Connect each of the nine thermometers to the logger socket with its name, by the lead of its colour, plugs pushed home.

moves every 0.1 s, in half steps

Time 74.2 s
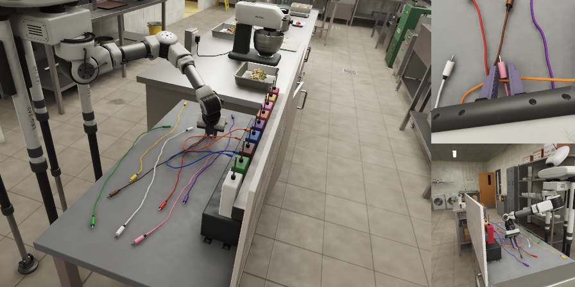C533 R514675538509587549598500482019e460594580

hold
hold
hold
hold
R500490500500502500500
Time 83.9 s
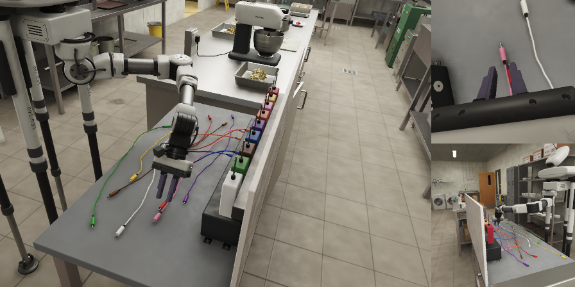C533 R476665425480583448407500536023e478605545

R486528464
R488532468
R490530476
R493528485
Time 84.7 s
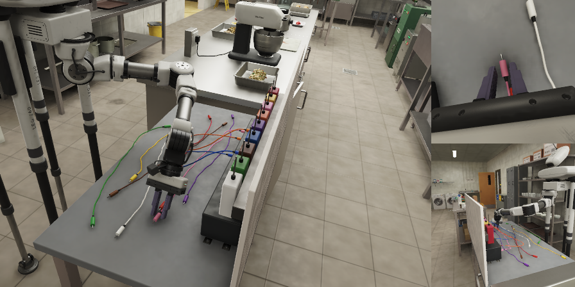C533 R473674417480583448407500536023e479609537

hold
R500500500500498500477
hold
hold
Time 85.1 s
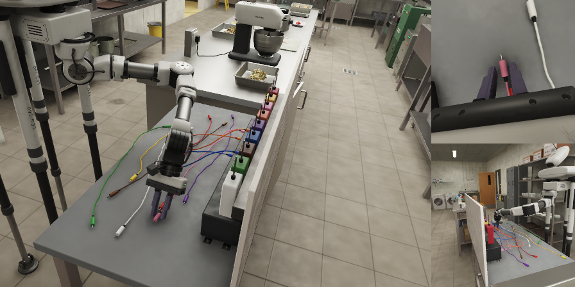C533 R473674417480583448406500535023e479609537

hold
hold
hold
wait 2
R501488502
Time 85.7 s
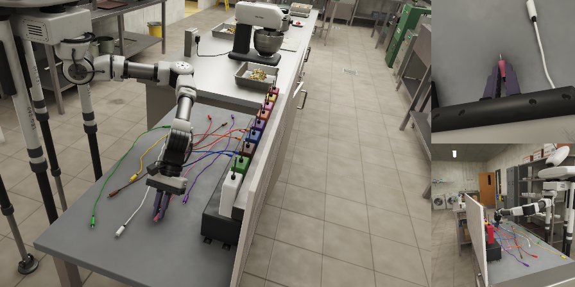C533 R473674417480583448406500535010e479609537

R502474506
R502448514
R504426524
R502406537
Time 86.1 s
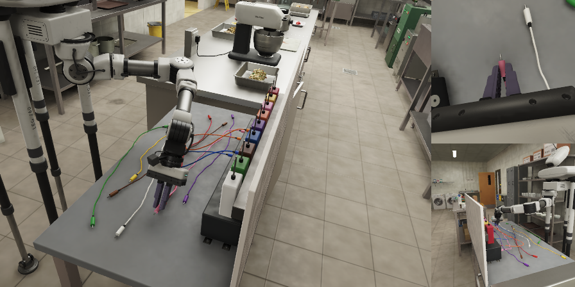C533 R473667419480583448406500535010e479604541

R499398549
R493396557
R488398561
R479402566
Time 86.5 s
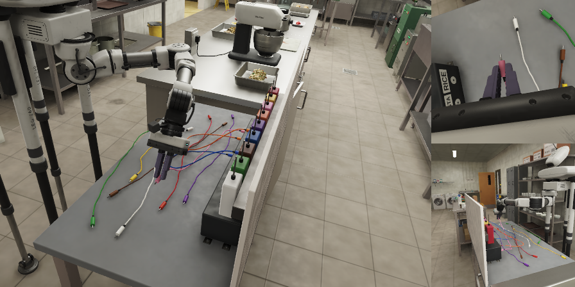C533 R472645431481583448406500535010e475594552

R472406568
R462412571
R457416575
R452424579
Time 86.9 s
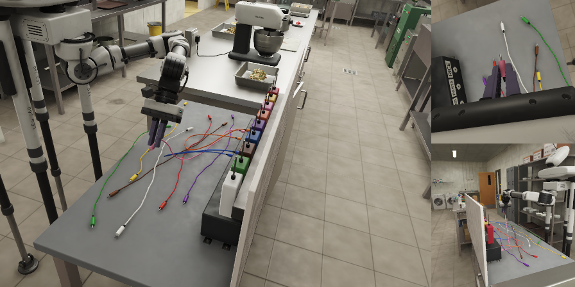C533 R465627445481583448406500535010e468586566

R451430583499498503500
R453436589499490503500
R459442593500482500500
R466452595500472500500
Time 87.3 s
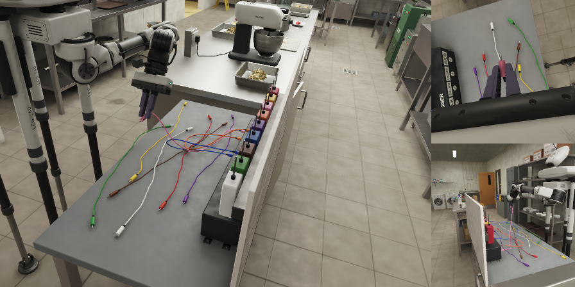C533 R457615461483583447405500531010e454583583

R474458597501466502500
R486466601501462502500
R496470604501460502500
R507476605500460500500
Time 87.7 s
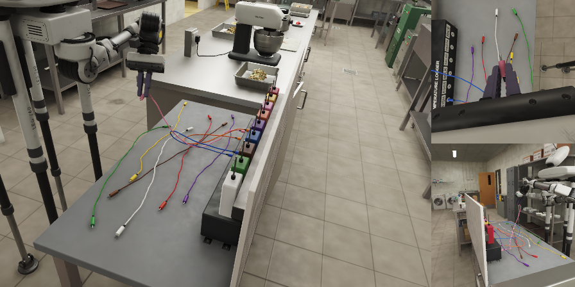C533 R453607480496583444400500508010e432583600

R515480604500460500500
R527488605500460500500
R538492603501460502500
R550500597501460502500
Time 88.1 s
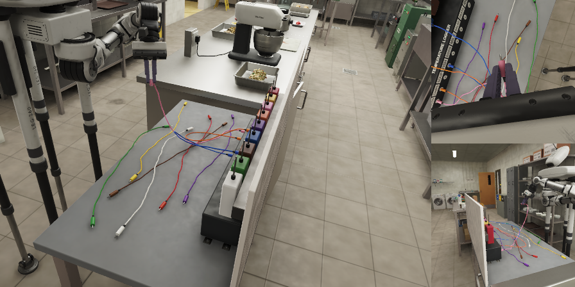C533 R458603504513583446403500477010e410589609

R561508590500460500500
R573516575500460500500e450502508
R582524564502460499500
R591532546502460499500
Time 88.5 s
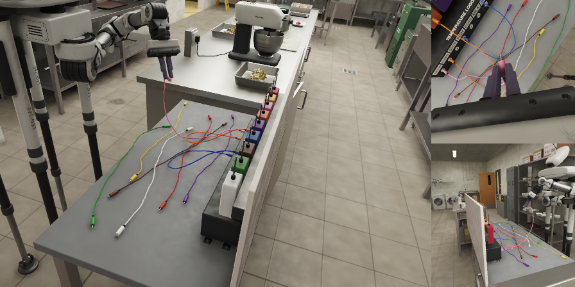C533 R472606519526583451413499452010e400590611

R598538531501460497500
R602542515499460498500
R601544507501460497500
R601544499502460499500
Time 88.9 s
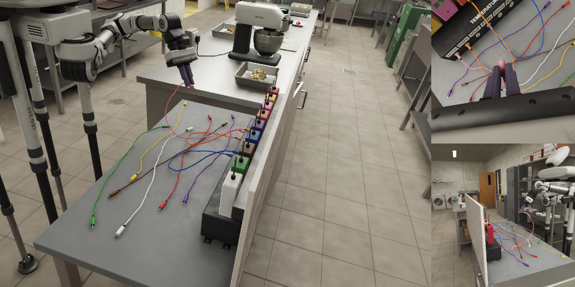C533 R489613524537583459427499432010e405586610

R600544491501460497500
R599544483499460498500
R600544478499460498500
R601546474499462498500
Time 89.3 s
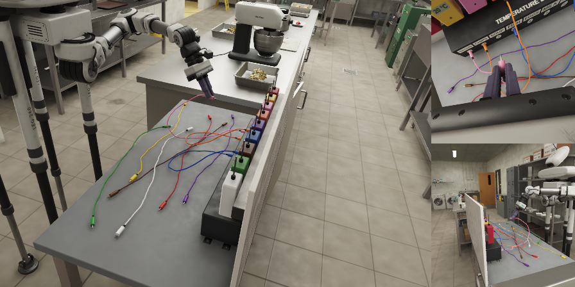C533 R511623522548583472451499413010e421579604

R602546471501466497500
R605546466501476497500
R606544464
R597540462499496498500
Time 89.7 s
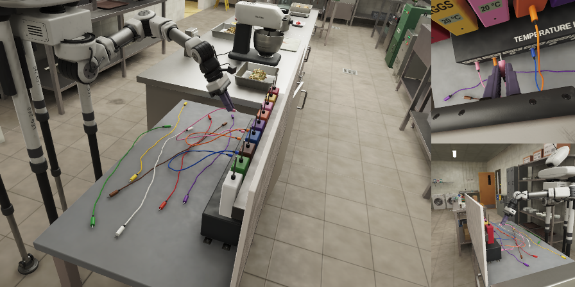C533 R529632517552583481466500406010e440579594

R584532467
R561520474
R538512481500500500500
R520504489
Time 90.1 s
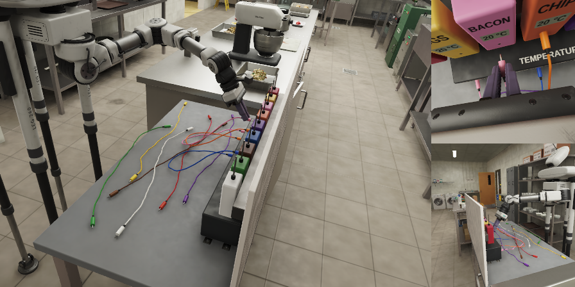C533 R544637511553583482467500405010e450583587

hold
R501500497
hold
hold
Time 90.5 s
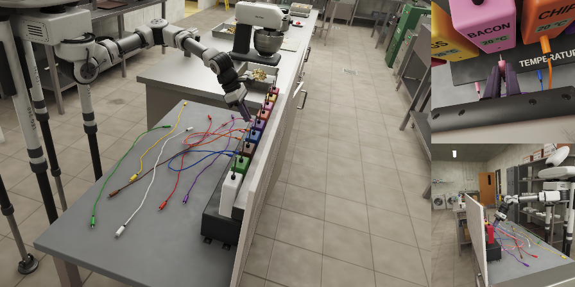C533 R546638510553583482467500405010e451583586

hold
R504500499
R510500497
R511500496
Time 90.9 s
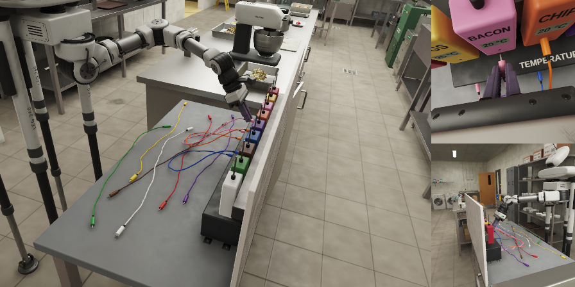C533 R547638510553583482467500406010e452583586

R510500497
R510500497
R511500496
R515500495
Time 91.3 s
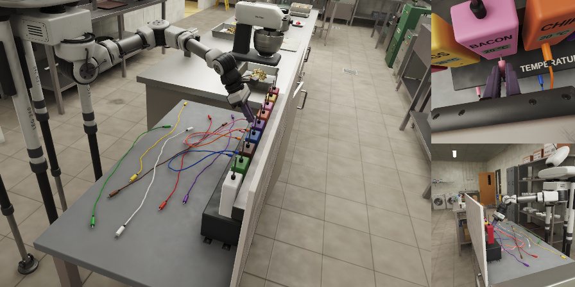C533 R549638509553583482467500406010e453583584

R517500494
R519500494
R517502494
R513502496
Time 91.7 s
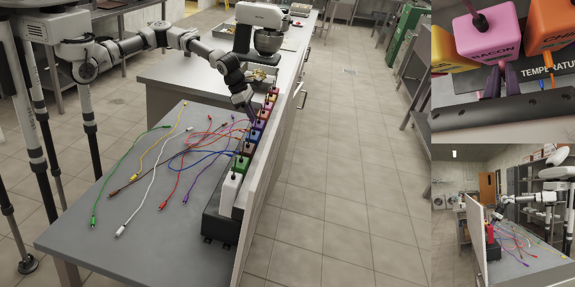C533 R552638508552583482467500405010e456584582

R510502497
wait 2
R506502498
R502502499
R500502500
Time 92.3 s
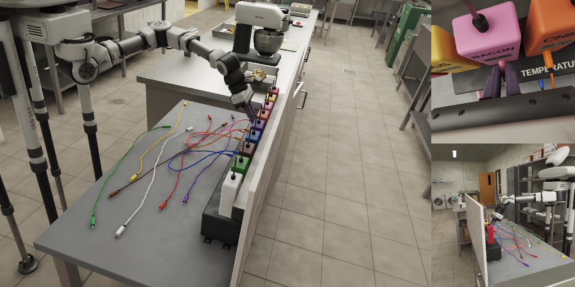C533 R552638508552583482467500405010e455584582

R500502500499500498513
hold
hold
hold
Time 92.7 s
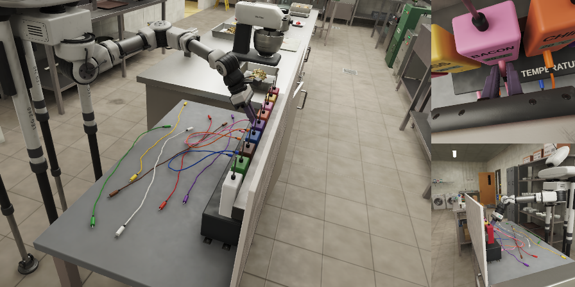C533 R552638508553583482467500405021e455584582

R500500500
hold
R498498501
R496494501
R492490501
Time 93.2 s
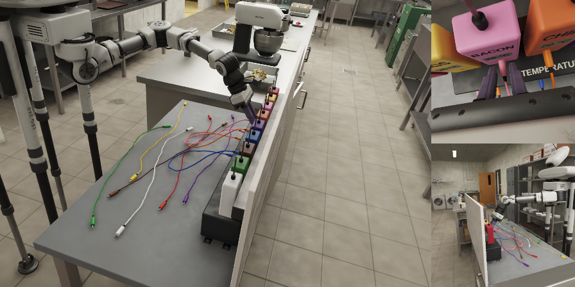C533 R551637508553583482467500405023e455584583

R484480495
R473472488501504502500
R459466469501514502500
R445464455501524504500
